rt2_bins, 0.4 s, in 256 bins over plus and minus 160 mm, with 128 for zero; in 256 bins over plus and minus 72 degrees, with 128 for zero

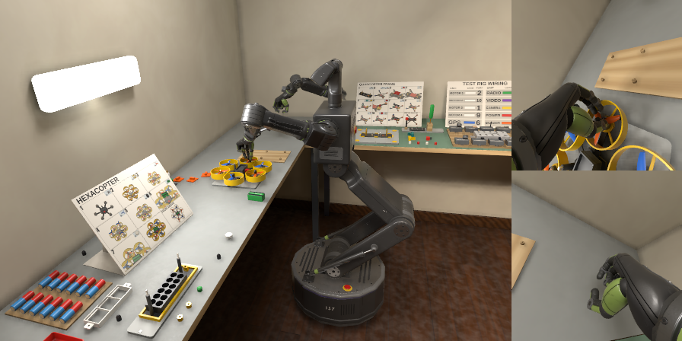R 399 -394 1009, 1 0 -100, 94 -34 1, 11, tips 17 29 106, 18 65 108, 6 44 74, -10 40 66, -21 39 59. L 470 25 884, 4 -3 -100, -74 67 -5, 19, tips 18 -28 125, 24 -62 125, 6 -62 125, -10 -40 65, -21 -38 58. Base. Camera -224 1730 1590, 33 -86 -39, -94 -33 -8

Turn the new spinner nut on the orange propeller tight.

0 128 128 128 128 128 128 227 128 128 128 128 128 128 128 128 128 128 128 128 128 128 128 134 141 128 128 128 128 221 126 125 127 128 128 128 128 128 128 128 128 129 128 128 129 128 128 128
